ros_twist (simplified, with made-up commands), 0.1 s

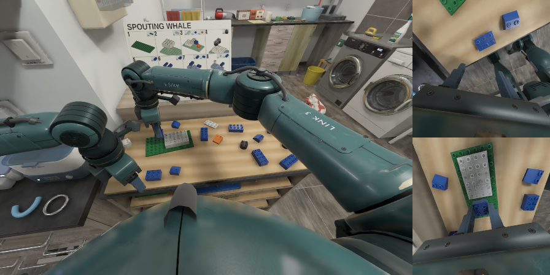R 493 122 91, 0 1 -100, -98 -17 0, 30. L 304 176 94, 0 0 -100, -67 -74 0, 70. Base. Head -7 48. Camera 107 -10 461, 66 -9 -74, -13 -99 0

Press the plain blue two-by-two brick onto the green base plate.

right_twist: {linear: {x: -0.007, y: 0.023, z: -0.038}, angular: {x: -0.03, y: 0.00, z: -0.08}}
right_gripper: {position: 0.000}
left_twist: {linear: {x: 0.000, y: 0.000, z: 0.000}, angular: {x: 0.00, y: 0.00, z: 0.00}}
left_gripper: {position: 0.070}
cmd_vel: {linear: {x: 0.000, y: 0.000}, angular: {z: 0.00}}
head: {pan: 0.00, tilt: 0.00}
